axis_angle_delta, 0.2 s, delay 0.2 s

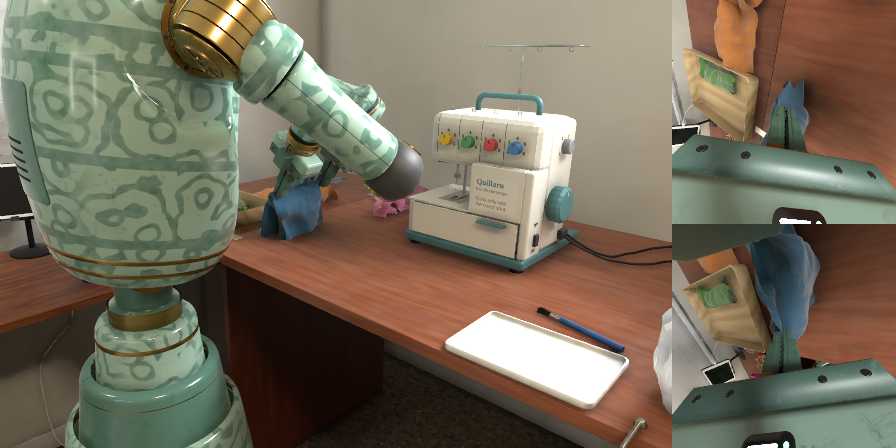R 338 97 121, -8 54 -84, 14 -83 -54, 2. L 462 113 123, -10 54 -84, 15 -82 -55, 2. Base. Camera -243 -908 416, 56 77 -31, 81 -59 0

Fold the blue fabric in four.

right position: 0.8 -4.5 -2.2; rotation: -0.99 -0.16 0.00 7.2; gripper: 0.4
left position: 0.8 -4.5 -2.2; rotation: -0.98 -0.21 -0.01 6.7; gripper: 0.4
base: 0.0 0.0 0.0
